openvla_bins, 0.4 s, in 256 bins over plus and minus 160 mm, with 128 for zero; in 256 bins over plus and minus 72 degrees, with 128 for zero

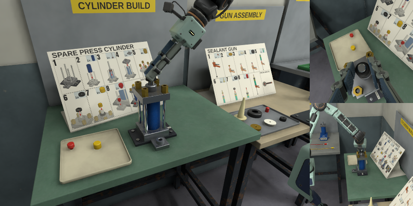R -9 -95 591, -65 72 23, -15 -43 89, 31. Base. Camera 400, -1 -90 -44

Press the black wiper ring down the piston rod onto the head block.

128 135 132 128 128 128 27 128 128 128
